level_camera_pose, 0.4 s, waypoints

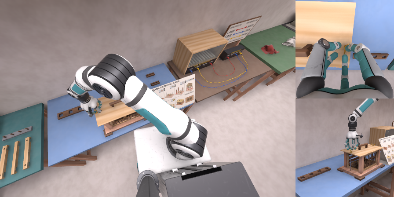R -377 757 340, 0 100 0, -88 0 48, 38, tips 0 -28 146, 16 -5 147, 22 30 146, -9 13 147, -27 -9 146. Base. Camera 1004, 0 87 50, 100 0 0
R406689335500600500412500548038t500500500i500500500m500500500r500500500l500500500 B500500500

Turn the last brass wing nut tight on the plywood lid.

R405690336500600500405500469038m500500499
